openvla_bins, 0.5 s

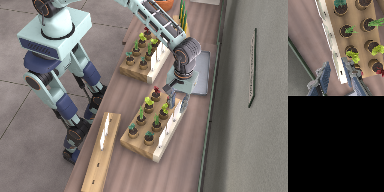R 128 37 1182, -2 63 78, -89 -37 27, 31. Camera 1091, 0 -63 -77

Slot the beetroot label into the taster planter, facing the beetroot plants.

95 104 86 128 122 121 57
